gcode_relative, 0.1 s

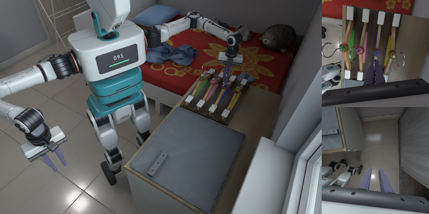R 398 -403 1029, 0 0 -100, 17 -99 0, 26. L 310 583 956, 0 -1 -100, 76 65 0, 3. Base. Camera 988 -308 1772, -60 38 -70, 55 84 -2

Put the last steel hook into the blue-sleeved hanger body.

T2 G91 G1 X-2.1 Y6.5 Z0.7 A0.0 B0.0 C-0.6 S0.0
